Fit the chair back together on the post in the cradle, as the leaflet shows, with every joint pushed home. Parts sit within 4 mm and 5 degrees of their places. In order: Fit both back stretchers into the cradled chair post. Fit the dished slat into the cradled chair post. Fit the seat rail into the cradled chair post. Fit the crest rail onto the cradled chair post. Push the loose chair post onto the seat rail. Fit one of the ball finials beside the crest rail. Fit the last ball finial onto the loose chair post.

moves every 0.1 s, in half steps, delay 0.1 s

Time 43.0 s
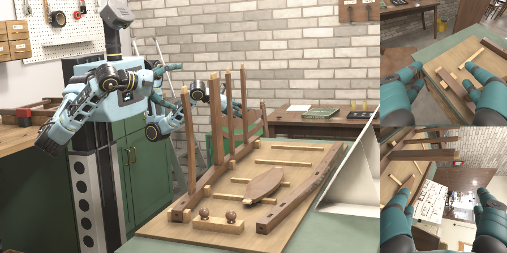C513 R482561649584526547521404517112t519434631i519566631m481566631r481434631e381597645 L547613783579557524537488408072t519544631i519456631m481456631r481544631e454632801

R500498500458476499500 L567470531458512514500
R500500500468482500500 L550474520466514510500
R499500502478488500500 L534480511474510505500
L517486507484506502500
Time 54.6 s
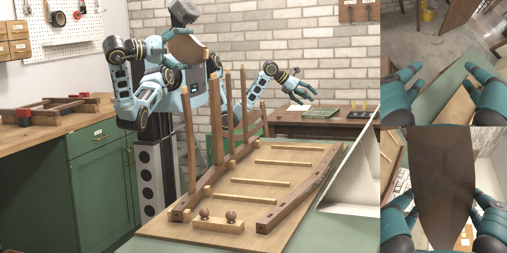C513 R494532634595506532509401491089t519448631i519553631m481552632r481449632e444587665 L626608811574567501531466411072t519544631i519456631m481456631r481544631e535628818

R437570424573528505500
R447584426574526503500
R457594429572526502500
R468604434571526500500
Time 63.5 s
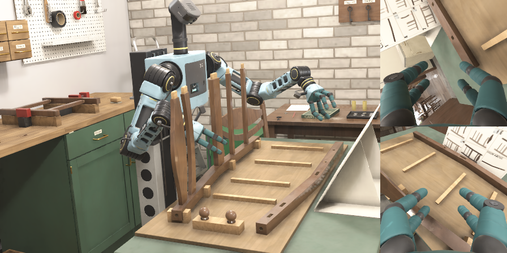C513 R516617664579560516526492404053t519465631i519535631m481535631r481466631e437624709 L632612749532565431484575564053t519535631i519465631m481466631r481535631e572604844

R549496489490492513500 L501508477525552475500
R551496485490492513500 L500508478523552475500
R551496484490490513500 L501508481524552473500
R552498482490490513500 L500510483524552473500
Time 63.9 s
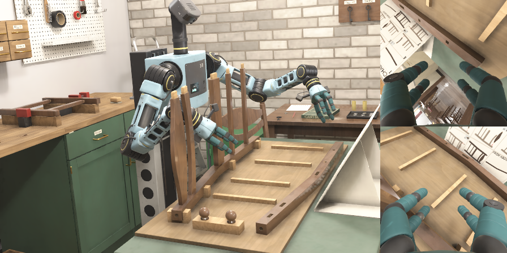C513 R525617662572567518532490406053t519465631i519535631m481535631r481466631e440622698 L632614745521571433515565574053t519535631i519465631m481466631r481535631e575599839

R551498479488490515500 L499510485524552473500
R553498475486490514500 L501510486524552473500
R554498472486490514500 L501512487524552473500
R554498467484490513500 L502512490524552473500
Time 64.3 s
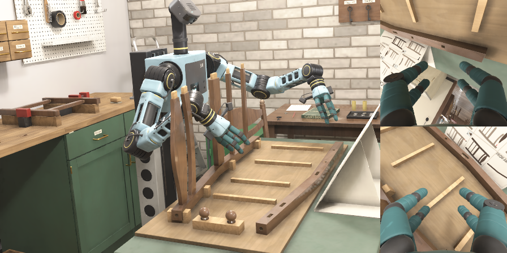C513 R534617659565574518539488409053t519465631i519535631m481535631r481466631e445617687 L632616742513577438547550573053t519535631i519465631m481466631r481535631e578595833

R554500465484488513500 L502512490524554473500
R554502461482488514500 L503514493524554473500
R555504459482488514500 L504514495524554473500
R552506454482488514500 L505516498524554473500
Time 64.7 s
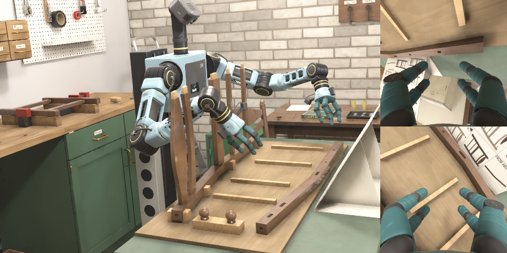C513 R543618653557581516547484413053t519465631i519535631m481535631r481466631e453610677 L632619740508584446575531559053t519535631i519465631m481466631r481535631e580590827

R553506452480488514500 L504516500525554473500
R553508448479486515500 L506516502525554473500
R553510446477486515500 L507518503526552472500
R553514441475484516500 L509518505526552472500
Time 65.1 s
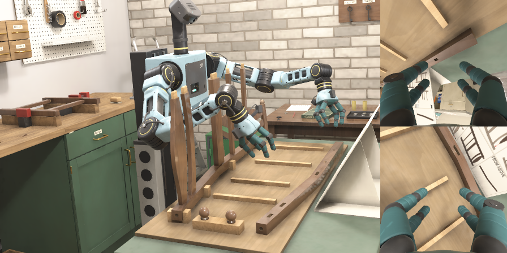C513 R552619644548587510555480419053t519465631i519535631m481535631r481466631e463603670 L633622739506590456593511535053t519535631i519465631m481466631r481535631e581586821

R553518437475484516500 L510518506526552472500
R551522434473482515500 L512520509529554470500
R550524432472482517500 L515520510529552469500
R547528428470480516500 L516522513531552469500
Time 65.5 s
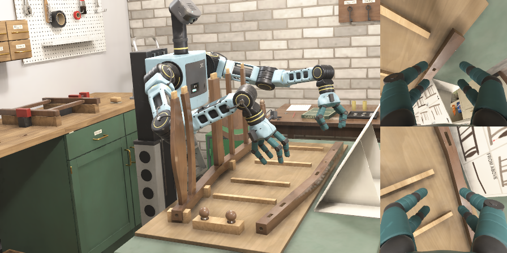C513 R561623633538592503564475427053t519465631i519535631m481535631r481466631e476597667 L635626740509594468600492505053t519535631i519465631m481466631r481535631e581582816

R546528426470480516500 L518520514529548469500
R540530430470482516500 L518520514529544470500
R535528437473484515500 L515518512525538473500
R525522452479486511500 L511514511519530478500
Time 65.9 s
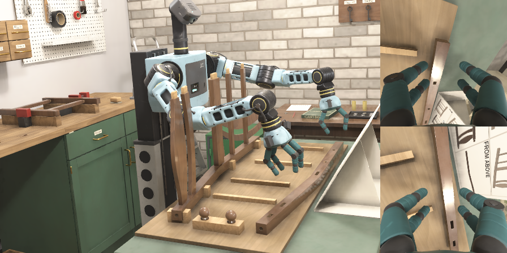C513 R568628620529595492574472439053t519465631i519535631m481535631r481466631e489590667 L639630742519596481594477474053t519535631i519465631m481466631r481535631e581581813

R517514468484490507500 L507508509515520484500
L503504508
R503502497
hold
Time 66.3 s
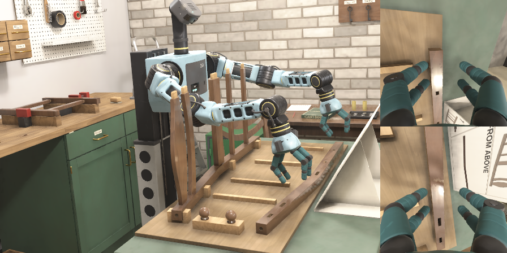C513 R571632613525596485580471447053t519465631i519535631m481535631r481466631e498585669 L641632743526596487586471459053t519535631i519465631m481466631r481535631e580581812

hold
hold
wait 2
R499496504
R498496506 L498498506
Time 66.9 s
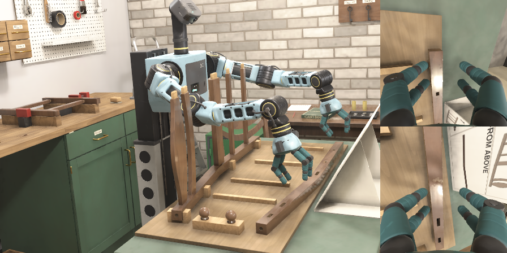C513 R572632613525596484580471447053t519465631i519535631m481535631r481466631e498585669 L641632743527596487586471458053t519535631i519465631m481466631r481535631e580581812

hold
R497496507
hold
hold
hold
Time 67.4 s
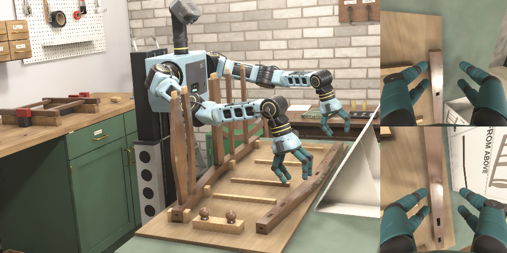C513 R572632613525596484580471447053t519465631i519535631m481535631r481466631e498586669 L641632744527596487586471459053t519535631i519465631m481466631r481535631e580581812

R497510503 L497510503
R497522503 L496524505
R497542503 L496542505498502499500
R497554503497498501500 L496556505
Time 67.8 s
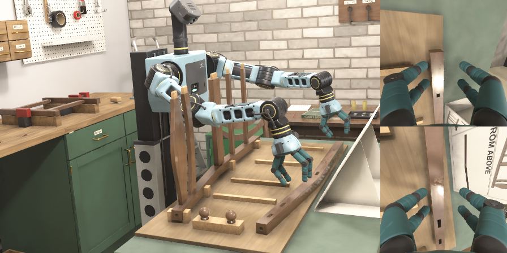C513 R572634613525596484580471447053t519465631i519535631m481535631r481466631e498586669 L641634744527596487586471459053t519535631i519465631m481466631r481535631e580581812

R497560503 L499560504
R499554504t500506500i500494500m500494500r500506500 L499556504t500494500i500506500m500506500r500494500
R498544506t500512500i500488500m500488500r500512500 L497544503500500500500t500488500i500512500m500512500r500488500
R496528505t500512500i500488500m500488500r500512500 L497530503t500488500i500512500r500488500
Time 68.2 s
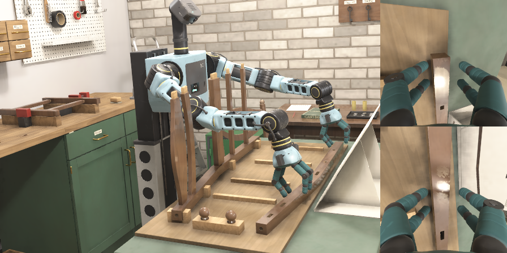C513 R572644613524596484580471448049t519468631i519533631m481533631r481468631e499588671 L641644744527595487586470458048t519532631i519467631m481468631r481533631e579585812

R497514503t500512500i500488500m500488500r500512500 Lt500487500i500512500m500512500r500488500
R497504503t500504499i500492498m500492498r500508498 Lt500494500i500506500m500505500r500494500
Rt500515494i500475490m500476490r500525490 Lt500498499i500502499m500501500r500498499
Rt500526487i500460477m500460477r500540477 L499502502t500486494i500520492m500519493r500480492
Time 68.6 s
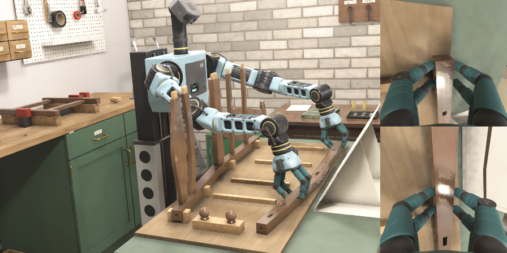C513 R571646613524596484580471448030t519477631i519523631m481523631r481477631e499589672 L641646744527596487586470458030t519523632i519476632m481476631r481524632e578586811

Rt500529485i500457472m500457472r500543472 Lt500474488i500537481m500536482r500463481
Rt500527486r500542473 Lt500467482i500547469m500546470r500454469
Rr500541474 Li500546470r500455471
Ri500458473m500458473 Lr500456471
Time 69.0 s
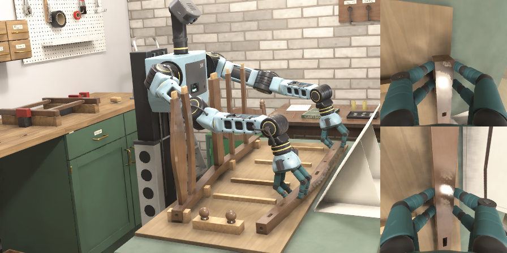C513 R571646613524596484580471448026t519479629i519521630m481521630r481479630e499589672 L641647744526596487586471458027t519521630i519478631m481478630r481521631e578586810

Rm500459474
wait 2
R499488502 L499490504
R499476502 L499476504
R499452502499500497500 L499452502499500497500
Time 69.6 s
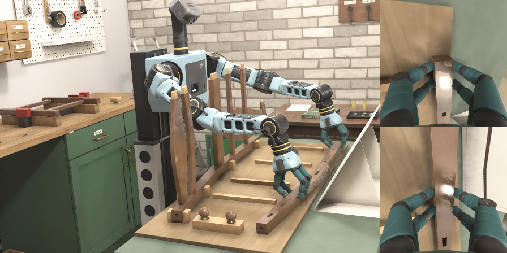C513 R571646613524596484580471448026t519479629i519521630m481521630r481479630e499589672 L641646744526596487586471458026t519520630i519478631m481478630r481520630e578586810

R499430504498500495500 L499430502498500495500
R502414501494502487500 L503416499494500487500e515472523
R508416497492502477500 L510412497490500477500
R514426492485500466500 L516418491485500466500
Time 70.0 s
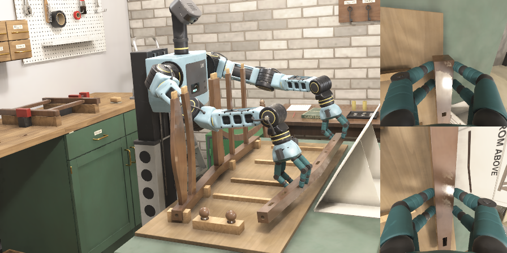C513 R572636612528594482579466448026t519479629i519521630m481521630r481479630e496589670 L642635743530594485585467458026t519520630i519478631m481478630r481520630e580584814

R517436489482500459500 L519422490480500458500
R514440491478500453500 L516428491477500450500
R511438494475502449500 L510430495475500447500
R503438499475502447500 L502432501474500447500
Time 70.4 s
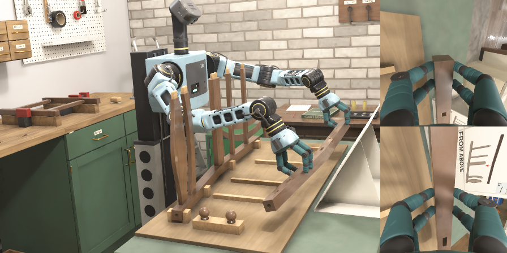C513 R576627610546585474570447452026t519479629i519521630m481521630r481479630e487593668 L645624741548585477576447462026t519520630i519478631m481478630r481520630e582582822

R499436504474502447500 L497432503473500449500t499470484i500546469m500545470
R492436505475500447500 L491434507473502449500
R488438508475500449500t499527487i500460474r500542473 L487436510475502449500
R484438513474500451500 L482438514475502449500
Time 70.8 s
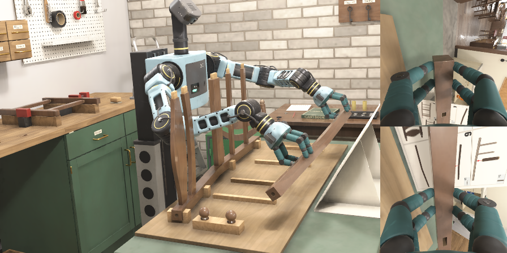C513 R576615610570560461547420463026t519479629i519521630m481521630r481478630e474599668 L645611741572559465553420473026t518520630i519478631m481478630r481520630e583584832

R479438515474500451500 L478442517474500451500
R476440518474500451500 L474442518474500451500
R473442520476500452500 L470444521476500452500
R470444523475502454500 L468446522476502452500
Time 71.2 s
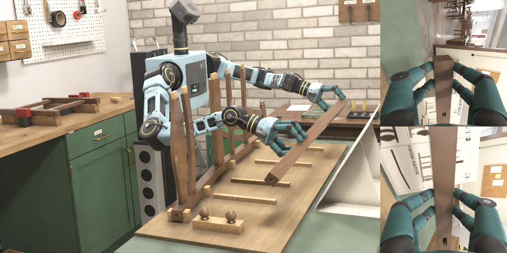C513 R574606611582535455525407474026t518478629i519521630m481521630r481478630e462604670 L643602742584535458532406484026t518520630i519478631m481478630r481520630e581587841

R465446523475502454500 L463448522475502454500
R463446524474502456500 L461450523475502454500
R460446525474500456500 L458450525477500455500
R458448526476500456500 L455452528477500455500
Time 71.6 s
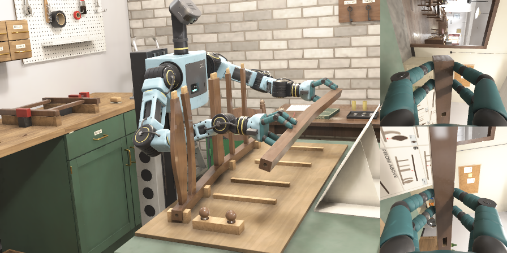C513 R568595615587502451496401489026t518478629i519521630m481521630r481478630e456612677 L636591746589502454503400500026t518520630i519478631m481478631r481520630e578591847

R455450528477500455500 L452452529477500455500
R452450529475502454500 L450452530476500452500
R450452530475502454500 L447452531476500452500
R448452529475500454500 L445454532476500452500t501471485r500458472
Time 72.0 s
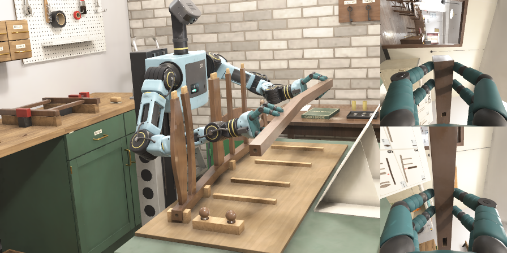C513 R560586619584473452471404502026t518478629i519521630m481521630r481478630e452617685 L628583750585474455477404513026t518520630i519477631m481478631r481520630e576595851

R447452531475500454500 L440456532476498452500
R443454531476500452500 L438456534474498451500e493510502
R440454532474500451500 L432456536474498451500
R438454534474500451500 L430456537475500449500
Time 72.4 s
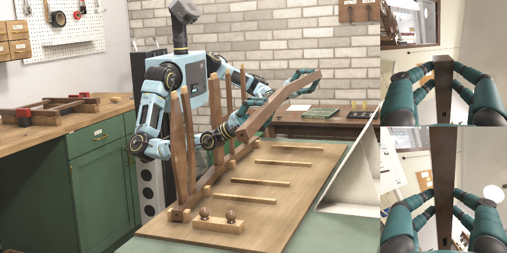C513 R551578623573446458447417514026t518478629i519520630m481521630r481478630e449620690 L618575755575446461452416525026t519520630i519477631m481478630r481520630e573597853

R438454534474500451500 L427458538473500449500
R435456535475500449500 L425460539473498449500
R433456534475500449500 L422460540473498449500
R430458535475500449500 L418462539473498449500
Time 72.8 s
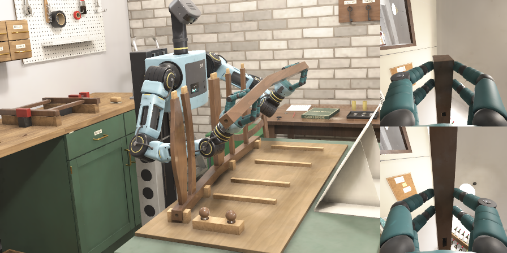C513 R540571629554422468426438525026t518478629i519520630m481521630r481478630e449622693 L606567761556422471431437536026t519520630i519477631m481478630r481520630e572598854

R428458536473500449500 L418464541473498449500e504500489
R426460536473500449500 L413468541473498449500e507498488
R425460537473498449500 L412468543473498449500e507494488
R423462537475498449500 L410470542472498446500e507496488
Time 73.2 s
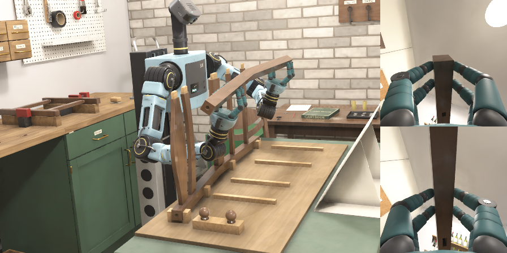C513 R527564635529406481412466532026t518478629i519521630m481521630r481478630e452624695 L591561768531406483417465543026t519520630i519477631m481478630r481520630e572599853

R423464537475498449500 L410472542472498446500e507494488
R421464538474500447500 L408476544472498446500e509494488
R421464538473500449500 L408478544473498449500e509490488
R423468537475500449500 L411482541474498451500t499471486m500546469
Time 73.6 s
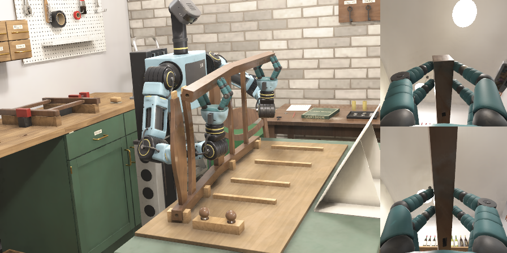C513 R513558641500400495406498534026t518478629i519521629m481521630r481478630e457625696 L575557775502400498411497545026t519520630i519477631m481478630r481520630e573598852

R429470533477498455500 L419484537475498454500
R444476528482498463500 L436488531480498464500
R462482520488500476500 L455492521485498473500
R480490514492500486500 L475496514
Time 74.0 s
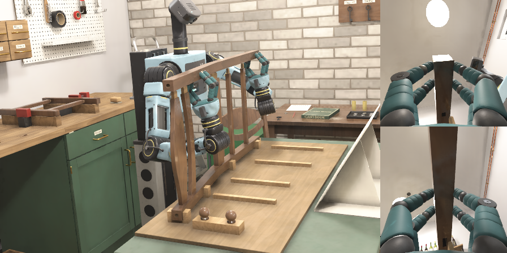C513 R501555646476403507408525531026t518478629i519521629m481521630r481478630e461625695 L562555781478403510413524543026t519520630i519478631m481478631r481520630e574596851

R491492507i499460475r499542472
hold
hold
hold
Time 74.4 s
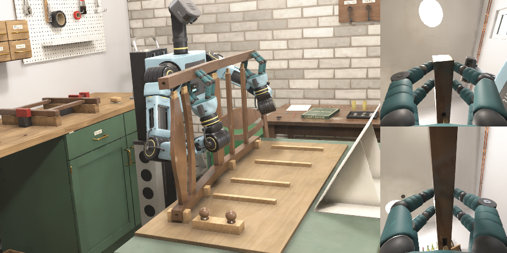C513 R499554647472404510409530531026t518478629i519521630m481521630r481478630e462625695 L560554782474404513414529542026t519520630i519478631m481478630r481520630e575596851

hold
hold
hold
R499496502
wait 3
R499496504
R499498504502502501500 L497498503
R499500502503502503500 L497500503501500503500
R499502502504500506500 L497502503502500505500
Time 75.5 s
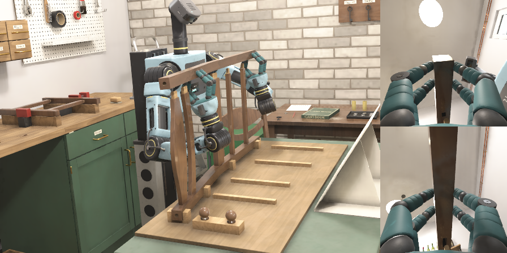C513 R499554647472404510409529531026t518479629i519521630m481521630r481478630e463625695 L560554782474404513414529542026t519520630i519478631m481478630r481520630e575596851

R501504503503500508500 L497504503503500508500
R499506504503500508500t501527488i499460476m499460475r499543472 L497506503503500508500
R499508502503502508500 L497510503
R499510504 L497512503500500504500
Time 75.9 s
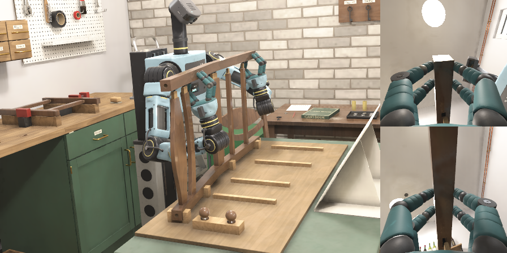C513 R500555647476403508408525531026t518479629i519521630m481521630r481478630e461625696 L560555782477403511413525542026t519520630i519478631m481478631r481520630e574596852

R499512504i499460476m499460475r499543472 L497512503
R499512504500500500500i499460476m499460475r499543472 L499512504i500546468m500546468r500458473
R499512504i499460475m499460475r499543471 L499512504500500500500
R499510504 L499514504
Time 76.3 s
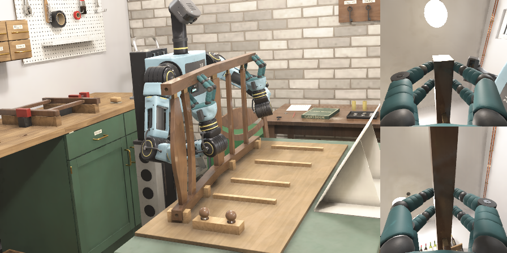C513 R500558647478403507408523532026t519479629i519521630m481521630r481478630e459626697 L560557782479403510412523542026t519520630i519478631m481478630r481520630e573598852

R499510504 L497514503
R499510504 L497512503
R499510504 L497512503
R499510504 L499512502
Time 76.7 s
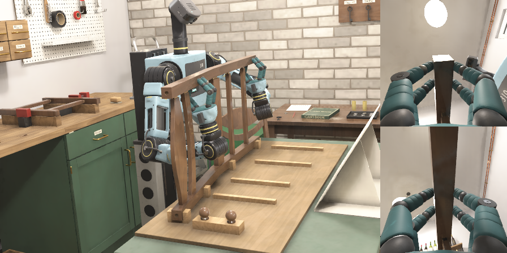C513 R500560647478403507408523531026t519479629i519521630m481521630r481478630e459626697 L560560782479403510412523542026t518520630i519478631m481478630r481520630e573599852

R499510504 L499512502
R499506504 L499508502
L497504503
R499504502
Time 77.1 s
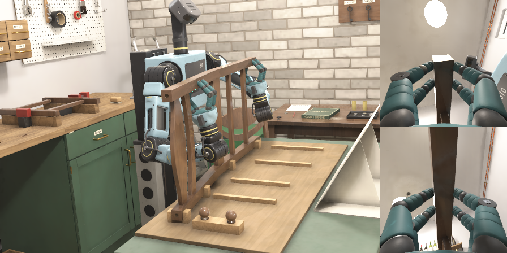C513 R500562647478403507408523531026t519479629i519521630m481521630r481478630e459626698 L560562782479403510412523542026t519520630i519478631m481478630r481520630e572599852

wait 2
R499502502t500523490i499465481m499464480r499538477 Lt500475489i500542474m500541474r500463478
Rt500510497i500484494m500484494r500518493 Lt500489497i500520493m500520493r500483494
Rt500499500i500501500m500501500r500499500 L499502502t500501500i500499500m500499500r500501500
R501504503t500497500i500503500m500503500r500497500 L499504502t500503500i500497500m500497500r500503500
R502512501t500496500i500504500m500505500r500496500 L500510500t500504500i500496500m500496500r500504500
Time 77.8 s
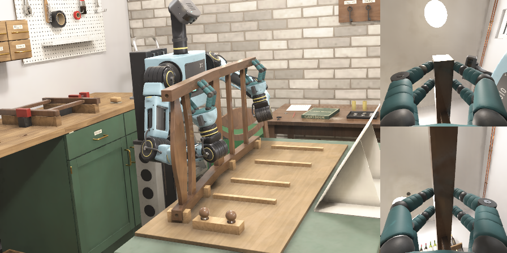C513 R500562647478403507408523531028t519477630i519522630m481521630r481477630e459626698 L560562782479403510412523542028t519521630i519476631m481477631r481521631e572599851

R504522501t500487500i500513500m500514500r500487500 L502522501t500515500i500487500m500486500r500515500e503502493
R502536501t500487501i500514501m500514501r500487500 L502536501t500515500i500487500m500486500r500515500
R498544506t500491501i500511501m500510501r500490500 L497546503t500511500i500491500m500491500r500511500
R483542511 L483542511r500505500
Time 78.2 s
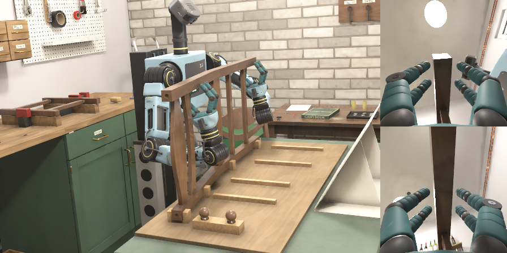C513 R500565647478403507408523531049t519466630i519531630m481532630r481467631e460627698 L560565782479403510412523542050t519533631i519467631m481466631r481532631e572600851

R469530518 L467530517
R462516520m500501500 L462516520
R467506519 L466506517
R478502513 L479502511
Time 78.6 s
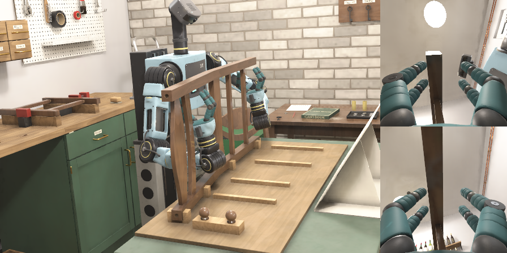C513 R497571649478403506408523532057t519463631i519537631m481536631r481463630e457628701 L556571784480403510412523542058t519537631i519463631m481463631r481536631e571602851

hold
hold
hold
hold
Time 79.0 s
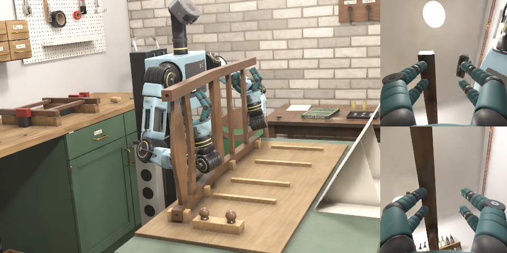C513 R494572650478403507408523532057t519463631i519537631m481537631r481463630e455628703 L554572785479403510412523542058t519537631i519463631m481463631r481536631e570603852

hold
hold
R497500501
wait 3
B499500500
B491500500
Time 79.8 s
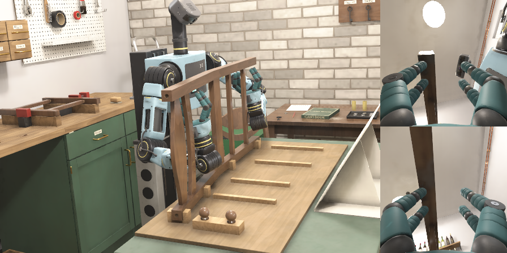C513 R494572650478403507408523532057t519463631i519537631m481537631r481463630e455628703 L554572785479403510412523542058t519537631i519463631m481463631r481536631e570603852

B476500500
B460500500
L486496509 B450500500
B447500500
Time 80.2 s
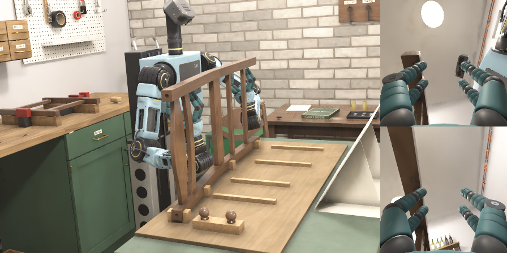C513 R484572654478403507408523532057t519463631i519537631m481537631r481463630e446628707 L544572790479403510412523542058t519537631i519463631m481463631r481536631e562603856

B453500500
B467500500
B485500500
B497497500
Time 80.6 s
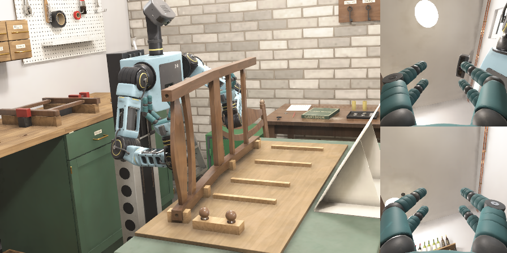C513 R468571663477403507408524531057t519463631i519537631m481537631r481463630e430628715 L527571798479403510413524542058t519537631i519463631m481463631r481536631e545603864

B501492500
B501484500
B500477500
B500470500
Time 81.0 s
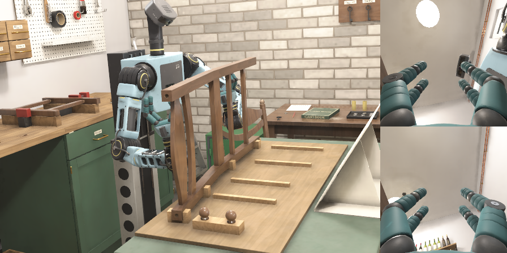C513 R469572660478403507408523531057t519463631i519537631m481537631r481463630e428628712 L528572795480403510412523542058t519537631i519463631m481463631r481536631e543603862

B499464500
B500458500
B500452500
B500447500
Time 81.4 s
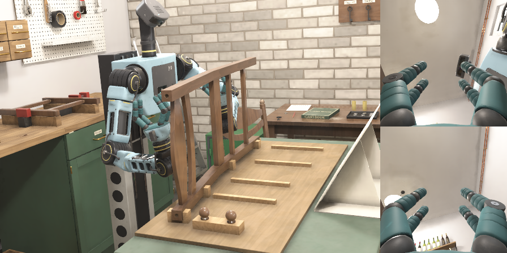C513 R461572647478403507408523531057t519463631i519537631m481537631r481463630e421628699 L521572782479403510412523542058t519537631i519463631m481463631r481536631e537603849

B500442500
B500438499
B500434499
B500431500
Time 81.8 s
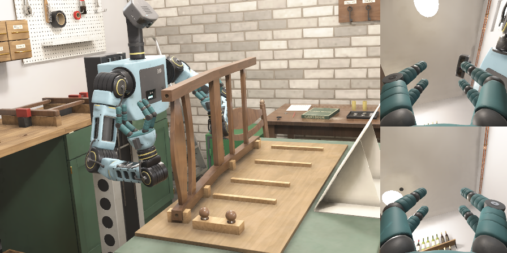C513 R449572623478403507408523532057t519463631i519537631m481537631r481463630e411628678 L509572758479403510412523543058t519537631i519463631m481463631r481536631e527603828

B500429500
B499428500
B499428500
B500427500
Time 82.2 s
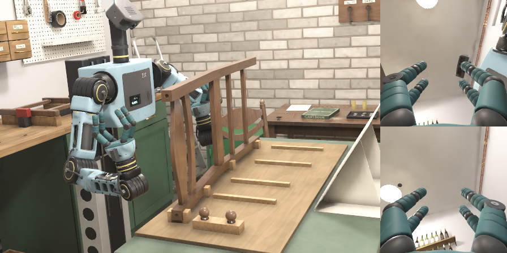C513 R436572596478403507408523532057t519463631i519537631m481537631r481463630e398628652 L496572731479403510412523543058t519537631i519463631m481463631r481536631e514603802

B500428499
B500429499
B500431500
B500433500
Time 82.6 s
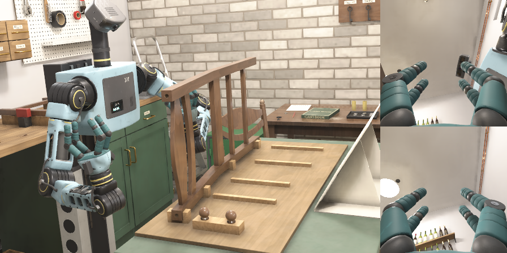C513 R423572569478403507408523532057t519463631i519537631m481537631r481463630e385628625 L483572704479403510413523543058t519537631i519463631m481463631r481536631e501603775

B500437500
B500441500
B500446500
B500451500
